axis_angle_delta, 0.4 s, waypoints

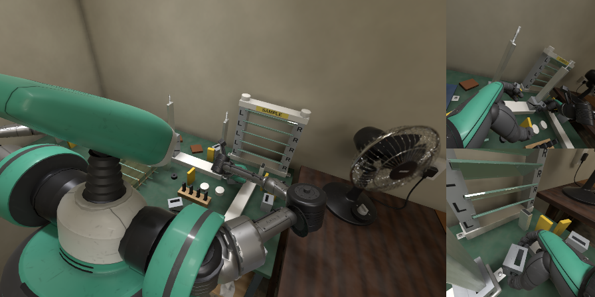R 592 -144 32, 36 28 -89, 53 -85 -5, 65, tips 15 7 125, 24 87 125, 6 87 125, -10 40 66, -21 39 59. L 479 149 188, 0 -91 -41, -100 0 -1, 65, tips 15 -7 124, 24 -87 125, 6 -87 125, -10 -40 66, -22 -39 59. Base. Camera -83 -297 721, 75 25 -62, 39 -92 10

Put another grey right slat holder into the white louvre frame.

right position: 0.0 0.0 0.0; rotation: 0.19 -0.95 0.24 0.2; gripper: 5.7; thumb: 0.0 0.4 0.0; index: 0.0 -0.5 0.0; middle: 0.0 -0.5 0.0; ring: 0.0 -0.1 0.0; little: 0.0 0.0 0.0
left position: 0.0 0.0 0.0; thumb: 0.0 0.0 0.0; index: 0.0 0.1 0.0; middle: 0.0 0.0 0.0; ring: 0.0 0.0 0.0; little: 0.0 0.0 0.0
